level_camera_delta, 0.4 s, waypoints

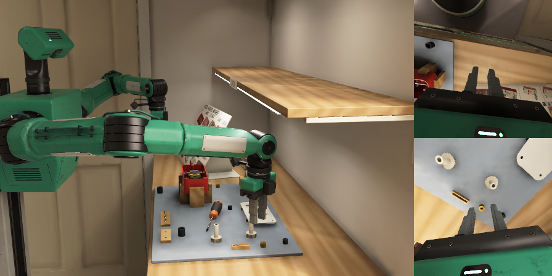R 138 488 1210, -1 100 1, 63 -1 77, 32. L -206 399 1838, -1 100 0, -9 0 100, 20. Base. Camera 577, 0 21 98, 100 1 0

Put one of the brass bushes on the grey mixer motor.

R513545476499500499500 L500500500
